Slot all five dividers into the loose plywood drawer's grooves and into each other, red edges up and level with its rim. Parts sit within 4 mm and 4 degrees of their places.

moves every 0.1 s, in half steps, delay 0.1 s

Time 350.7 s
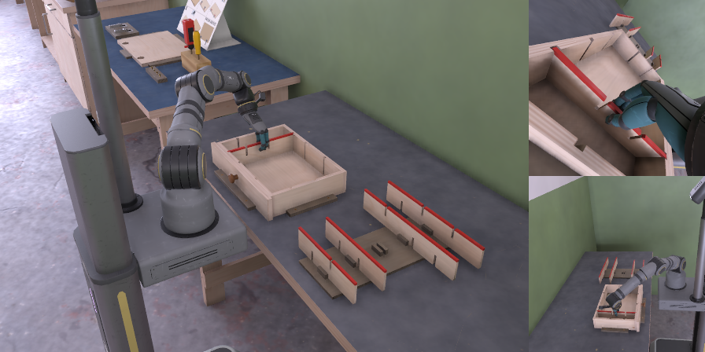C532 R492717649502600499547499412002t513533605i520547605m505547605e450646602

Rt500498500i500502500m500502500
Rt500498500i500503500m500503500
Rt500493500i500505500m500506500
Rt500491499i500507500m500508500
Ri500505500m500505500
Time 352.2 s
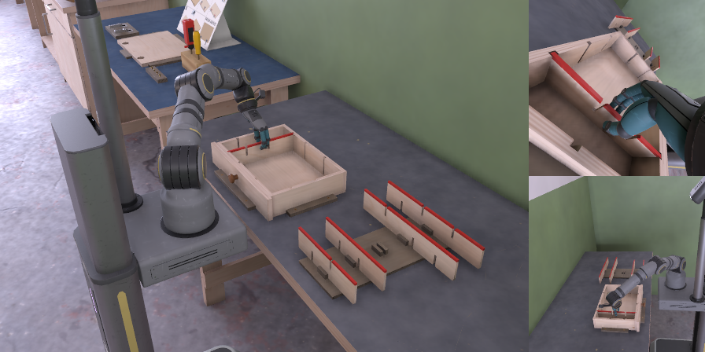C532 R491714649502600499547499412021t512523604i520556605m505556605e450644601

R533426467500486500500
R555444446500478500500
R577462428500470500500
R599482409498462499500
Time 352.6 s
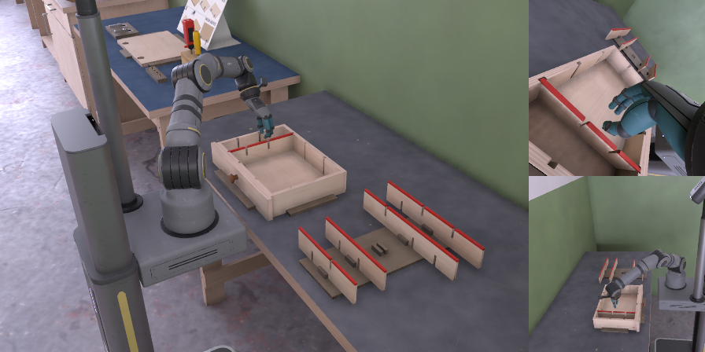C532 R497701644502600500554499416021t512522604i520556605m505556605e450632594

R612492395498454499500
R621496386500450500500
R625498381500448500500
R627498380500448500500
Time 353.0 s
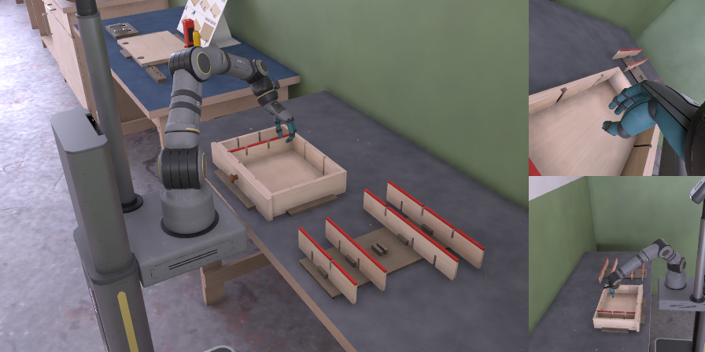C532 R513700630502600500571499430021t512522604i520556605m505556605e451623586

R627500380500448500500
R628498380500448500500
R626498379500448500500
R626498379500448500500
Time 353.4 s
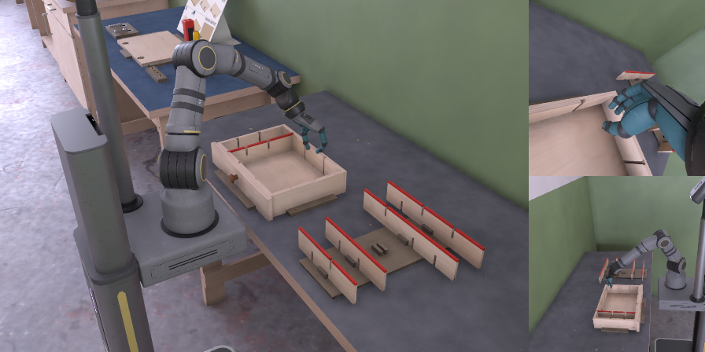C532 R536700609501600500590499457021t512522604i520556605m505556605e459614573

R628498380500448500500
R629498381500448500500
R629498381500450500500
R629498381501450498500
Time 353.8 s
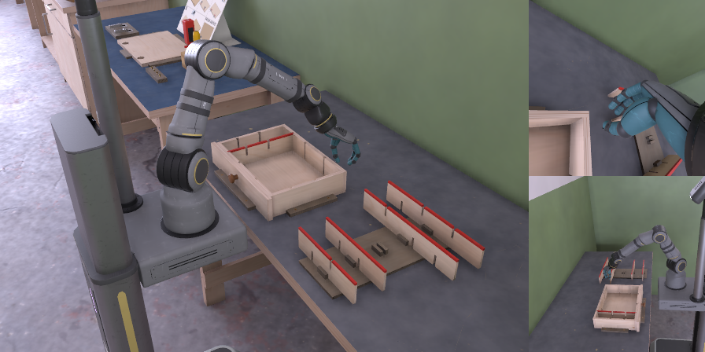C532 R556700590500600500599500485021t512522604i520556605m505556605e469613564

R627496382501450498500
R628496383501450498500
R627496382501450498500
R626500384503450499500
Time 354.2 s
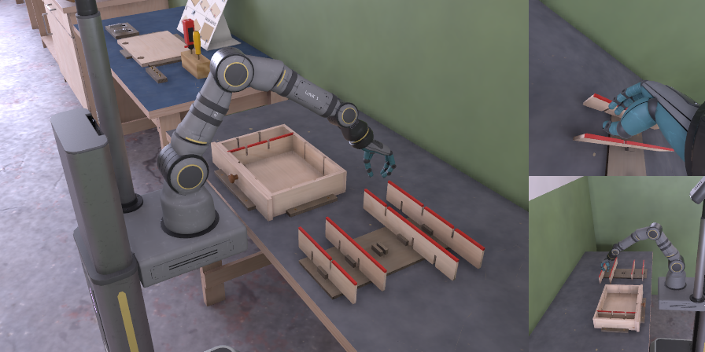C532 R574700573499600499600501509021t512522604i520556605m505556605e481615553

R622504389503452499500
R608514400503458499500
R589524416503466497500
R563526439503476497500
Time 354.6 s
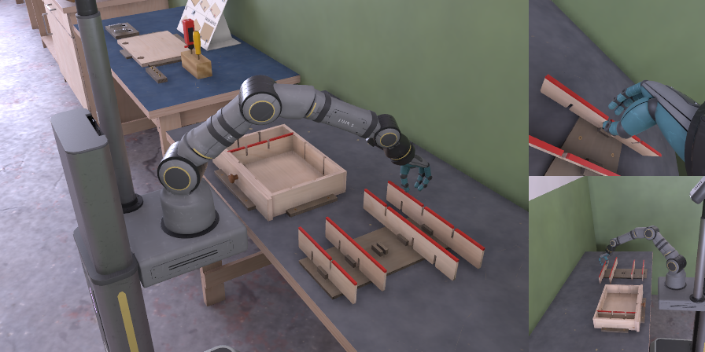C532 R595701554500600498592501538021t512522604i520556605m505556605e500632532

R543522458503484499500
R523514478
hold
R503502497501498498500
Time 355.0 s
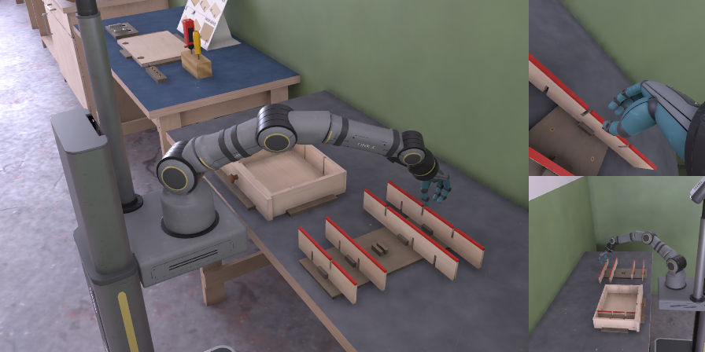C532 R602704547500600499589500546021t512522604i520556605m505556605e504640529

hold
hold
hold
R501516503
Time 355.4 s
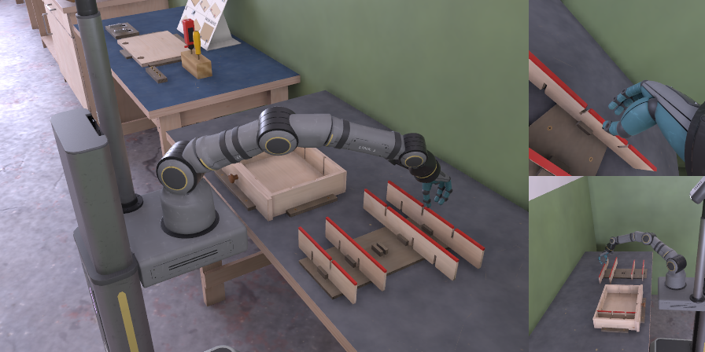C532 R603705547501600500588499547021t512522604i520556605m505556605e504641528

R500532504499500502500t500502500i500497500m500498500
R500554504t500504500i500495500m500496500
R501560503m500496500
R499556502t500504500i500495500m500496500
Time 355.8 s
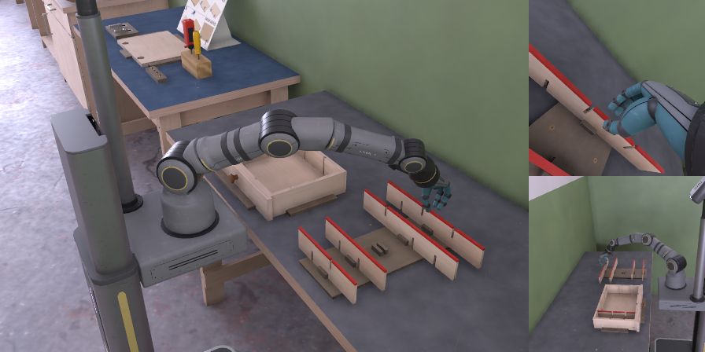C532 R603712547500600500588500547015t513525604i520552605m505553605e506644528

R500540500i500495500m500496500
R499524502t500503500i500495500m500496500
R500510500t500503500i500494500m500496500
Rt500503500i499494500m500496500
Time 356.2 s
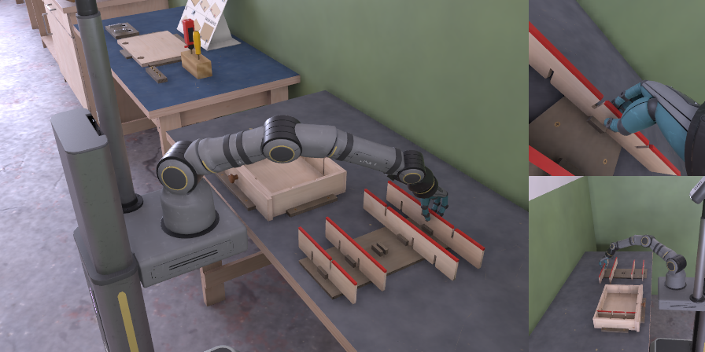C532 R603717547500600499588500547008t513528604i521547606m505549605e507646528

Rt500503500m500496500
Rt500499500i499499499m500495500
Rm500495500
Rt500504499i499495498m500500499
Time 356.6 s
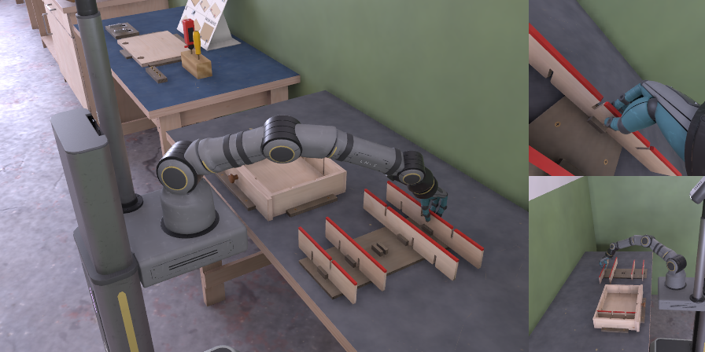C532 R603717547500600499588500547004t513528605i520545606m505545605e507646528

Rt501510497i499494498m500500498
Rt501514496i499492498m500498498
Rt501512496
R497502501
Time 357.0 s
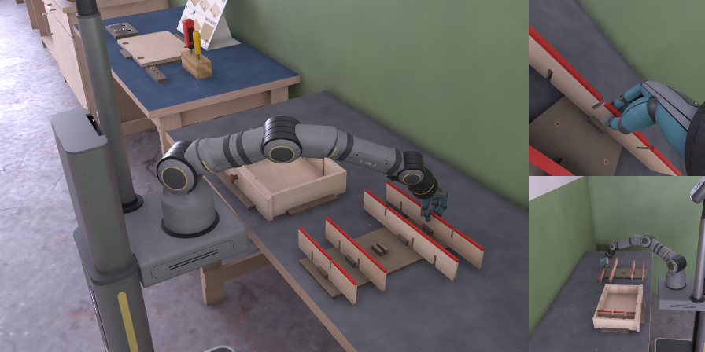C532 R603717547500600499588500547002t513530604i521544606m506545605e507646528

Ri497492497
hold
hold
R499490502
R499474502
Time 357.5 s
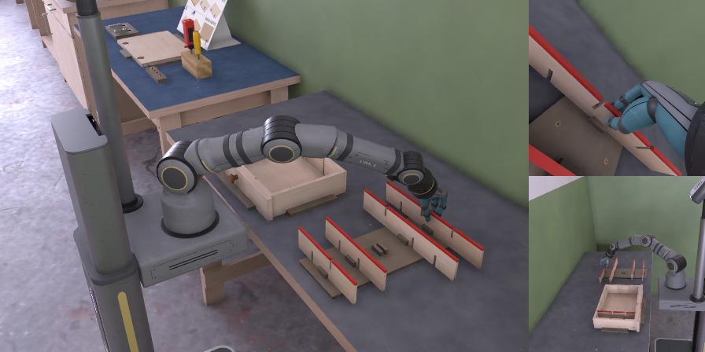C532 R603717547500600500588500547002t513530604i520544606m506545605e507646528

R499448502
R497424501
R494410504
R489404510
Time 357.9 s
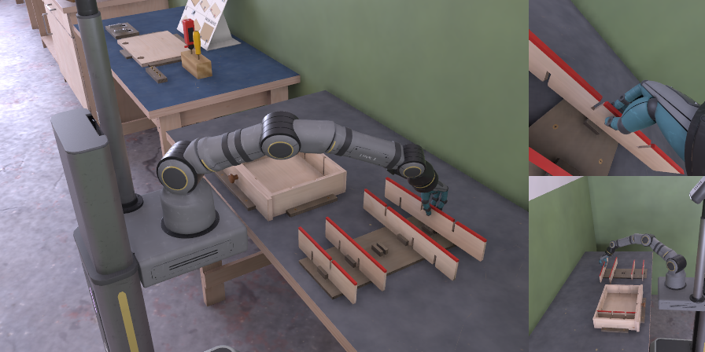C532 R602709548500600499588500547002t512530604i520543606m506545605e505641529

R473412525
R454426543t503510497m499495497
R429450564502500501500
R407472583
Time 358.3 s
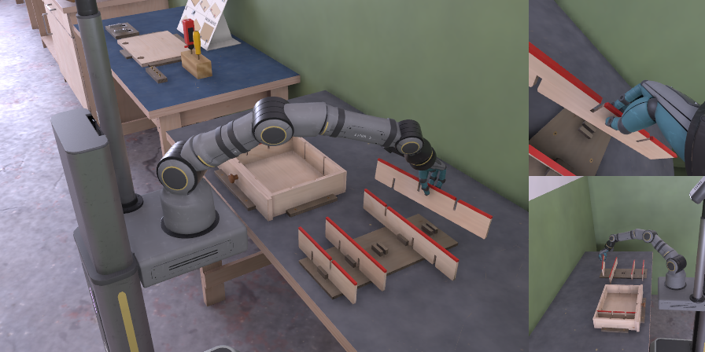C532 R599697551500600499588500547002t512530604i520543606m506546605e501634530

R390488595
R385496601
R394498592
R410500577
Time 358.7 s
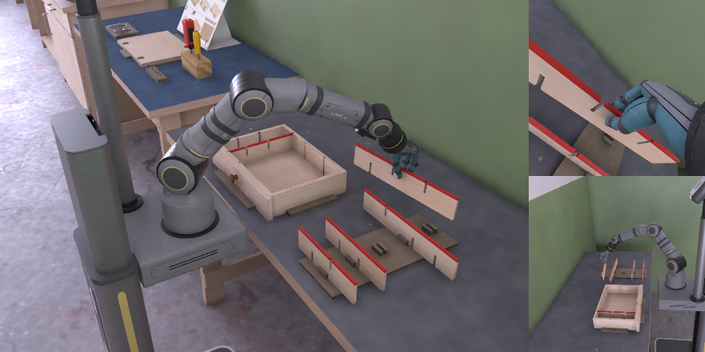C532 R583693565500600500588500547002t512530604i520543606m505545605e489620534

R435500556i498492497m500497499
R457500537
R477498520
hold
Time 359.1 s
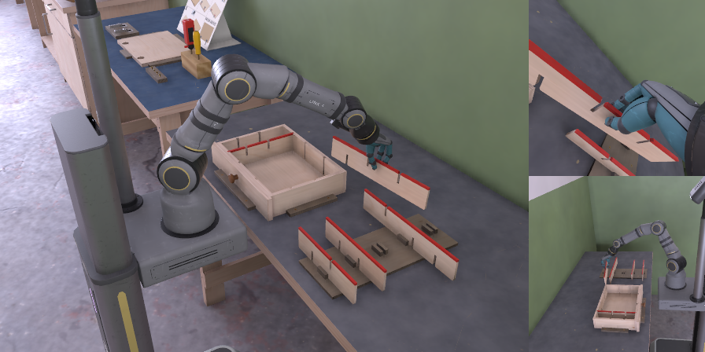C532 R570693576500600500588500547002t512530604i521542606m505546605e480613539

hold
hold
R494498508
R483500518500502500500
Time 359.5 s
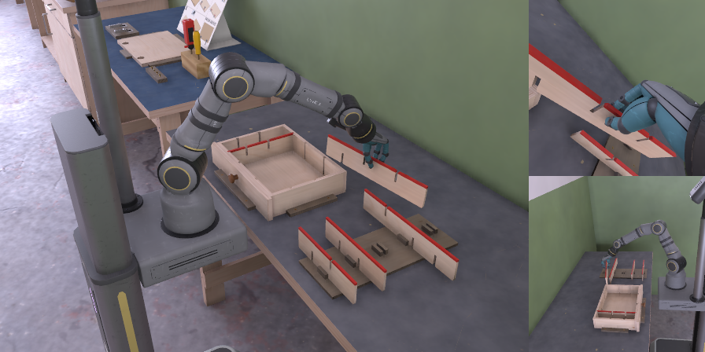C532 R569693577500600500588500547002t512530604i521542606m505546605e480613540

R463500538
R443500557499504497500
R418498579500506496500t504510497m500496498
R395498595500508496500
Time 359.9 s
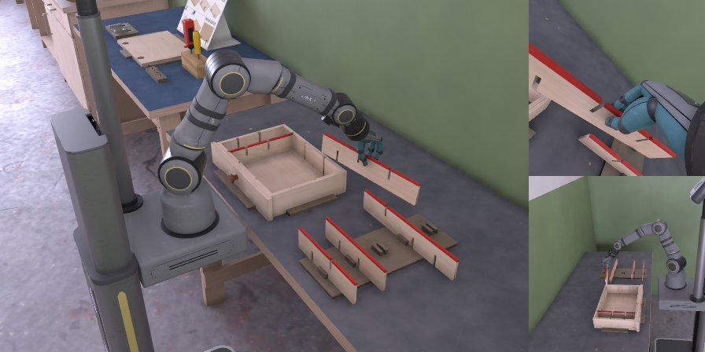C532 R564693582500600500589500546002t512530604i521542606m505546605e477611542

R376498602502510496500
R364500600502510496500
R356500593502510496500
R350500587502510496500
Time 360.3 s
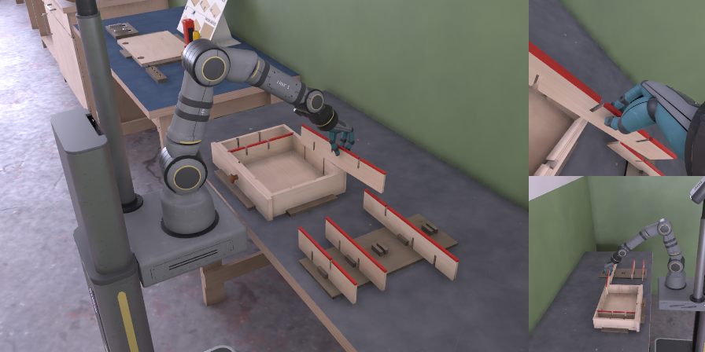C532 R546693597503600500591497542002t513530604i521542606m506546605e464607549

R347500579502510496500
R344500572502510496500
R347502560502510496500
R352506549502510496500
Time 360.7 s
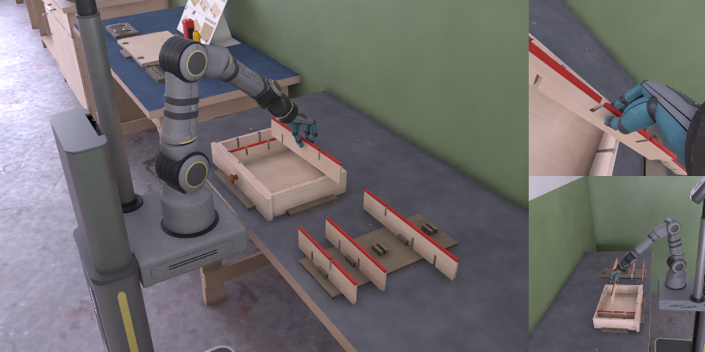C532 R518694612506600500593495536002t513530604i521542606m506546605e451605547

R373512537501508498500
R395518527501506498500
R429518516500504500500
R456514509i497491497m499496498
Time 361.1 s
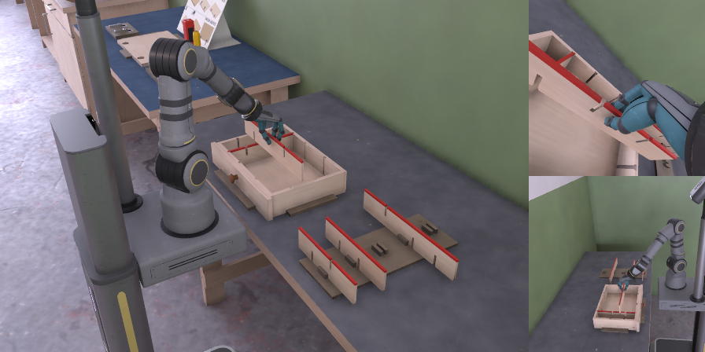C532 R497696618508600501594492532002t513530604i521542606m506546605e448604547

R480508504
R493504501
hold
hold
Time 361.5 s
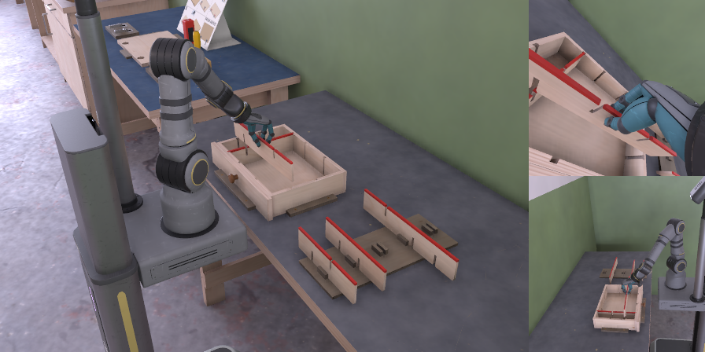C532 R493697619508600500595492532002t513529604i520541605m505545605e448605548

hold
hold
hold
R505498498
